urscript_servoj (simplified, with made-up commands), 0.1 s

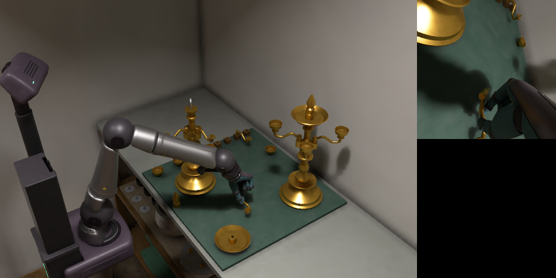R joints 31 20 3 93 23 45 -88, 533 -208 57, 3 -37 -93, 76 61 -22, 0, tips 15 36 124, 16 55 125, 7 45 63, -10 42 56, -22 41 51. Torso joints 533. Base. Camera -218 -1239 1258, 42 69 -59, 85 -53 -3
servoj([0.5460, 0.3561, 0.0581, 1.6190, 0.4004, 0.7925, -1.5375])
rq_move(255)
set_thumb([0.015, 0.036, 0.124])
set_index([0.016, 0.055, 0.125])
set_middle([0.007, 0.045, 0.063])
set_ring([-0.010, 0.042, 0.056])
set_little([-0.022, 0.041, 0.051])
set_torso([0.533])
set_base([0.000, 0.000, 0.0000])

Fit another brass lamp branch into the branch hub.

servoj([0.4810, 0.4088, -0.0044, 1.5122, 0.3133, 0.9646, -1.2971])
set_thumb([0.016, 0.044, 0.121])
set_index([0.017, 0.048, 0.122])
set_little([-0.021, 0.040, 0.052])
set_base([0.000, 0.000, 0.0001])
